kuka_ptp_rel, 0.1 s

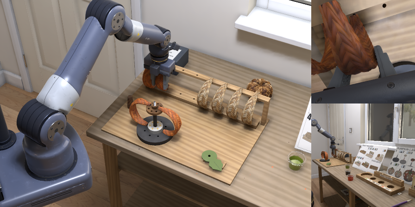R joints -28 61 65 0 54 -7, 556 263 836, 0 0 -100, 57 -82 0, 40. Torso joints 521. Base. Camera -55 -1100 2115, 29 67 -68, 91 -41 -2

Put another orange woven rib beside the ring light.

PTP_REL {A1 0.23, A2 -1.01, A3 1.75, A4 -0.14, A5 -0.70, A6 4.86}
GRIP(29.7)
